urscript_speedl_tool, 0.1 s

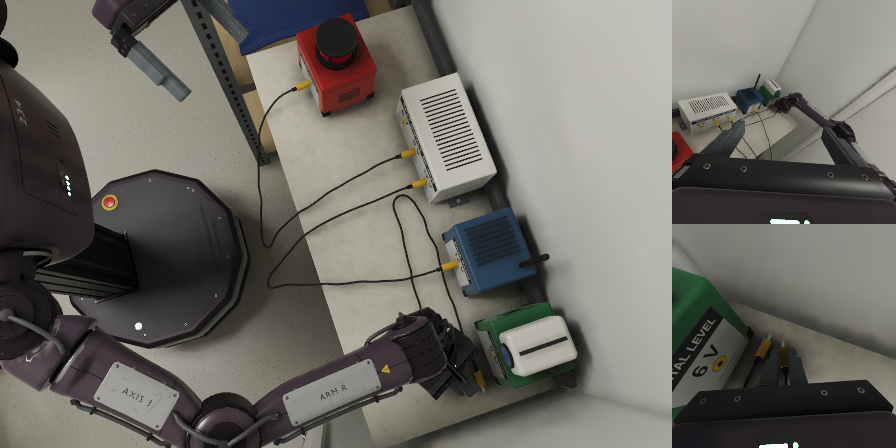R 229 1065 -102, 46 76 -45, -69 0 -72, 12. L -147 623 309, 68 42 -60, -46 -39 -80, 110. Camera 1082, 0 98 18, 100 0 0

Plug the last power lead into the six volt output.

speedl(in_tool([0.069, 0.004, -0.084, 0.00, 0.00, 0.00]), a=5) # right
rq_move(254) # right
speedl(in_tool([0.000, 0.000, 0.000, 0.00, 0.00, 0.00]), a=5) # left
rq_move(0) # left
